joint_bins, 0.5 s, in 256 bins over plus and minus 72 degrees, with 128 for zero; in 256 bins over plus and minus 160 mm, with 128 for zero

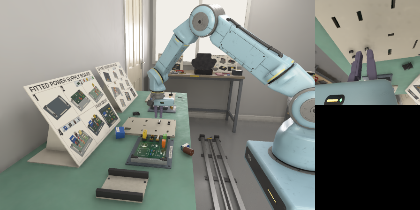R joints 24 49 -13 90 1 49 34, 543 -303 59, -1 0 -100, 100 0 -1, 12. Torso joints 583. Camera 433 580 383, 12 -95 -29, -99 -13 2

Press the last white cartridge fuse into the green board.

132 132 128 120 127 132 124 43 128
